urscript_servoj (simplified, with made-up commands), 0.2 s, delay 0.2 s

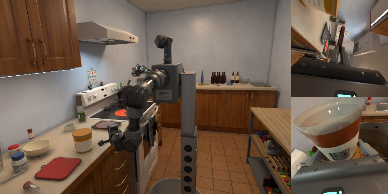R joints 62 60 -28 60 -17 -64 -113, 639 -835 1279, 43 -81 -39, -88 -47 1, 106. L joints 36 90 -118 101 71 42 -15, 334 470 1076, 71 -70 0, 0 0 100, 8. Torso joints 866. Base. Camera -213 1351 1495, 31 -92 -22, -95 -31 -4
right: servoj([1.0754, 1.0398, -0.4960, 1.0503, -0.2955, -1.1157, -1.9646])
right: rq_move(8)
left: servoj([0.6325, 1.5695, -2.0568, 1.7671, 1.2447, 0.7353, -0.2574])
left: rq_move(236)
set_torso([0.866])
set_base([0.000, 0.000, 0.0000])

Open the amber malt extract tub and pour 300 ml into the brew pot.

right: servoj([1.2072, 0.8506, -0.7642, 1.0057, -0.1033, -1.2562, -1.9500])
right: rq_move(30)
left: servoj([0.6284, 1.5676, -2.0610, 1.7623, 1.2583, 0.7378, -0.2525])
left: rq_move(255)
set_base([0.000, 0.000, -0.0001])
